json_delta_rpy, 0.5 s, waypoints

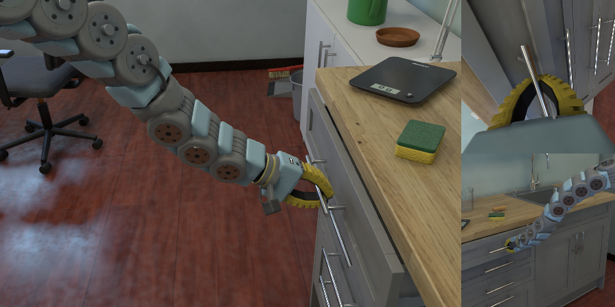R 463 -579 27, 3 -87 -50, -1 50 -87, 0. Base. Camera -261 -378 601, 84 -1 -54, -3 -100 -3

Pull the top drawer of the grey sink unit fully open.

{"arm": {"position": {"x": -2.5, "y": 200.7, "z": -1.1}, "rotation": {"roll": 0.0, "pitch": 0.0, "yaw": 0.1}}}
